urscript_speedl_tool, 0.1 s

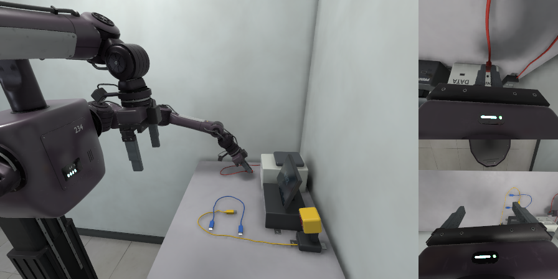R -166 213 436, 0 100 0, 8 0 100, 110. L 174 588 922, 57 82 -10, 18 -1 98, 11. Base. Camera 1479, -3 40 92, 100 7 0

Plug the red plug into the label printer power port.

speedl(in_tool([0.000, 0.000, 0.000, 0.00, 0.00, 0.00]), a=5) # right
rq_move(0) # right
speedl(in_tool([-0.023, 0.002, 0.014, 0.00, 0.00, 0.00]), a=5) # left
rq_move(255) # left
set_base([0.000, 0.000, 0.00])
